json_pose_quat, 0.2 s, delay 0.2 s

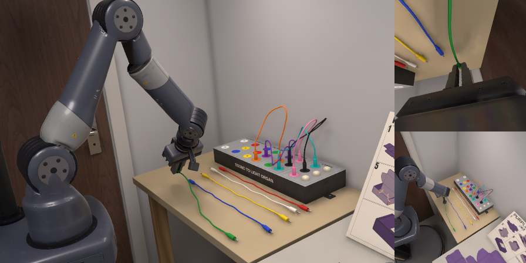R 425 200 62, -10 61 -78, -98 -20 -3, 9. Base. Camera 61 -956 554, 34 89 -30, 91 -39 -11
{"arm": {"position": [0.425, 0.200, 0.062], "rotation": [0.220, -0.734, 0.594, 0.244], "gripper": 0.009}, "base": [0.000, 0.000, 0.000]}

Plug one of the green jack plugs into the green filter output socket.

{"arm": {"position": [0.508, 0.191, 0.096], "rotation": [0.109, -0.814, 0.567, 0.065], "gripper": 0.000}}
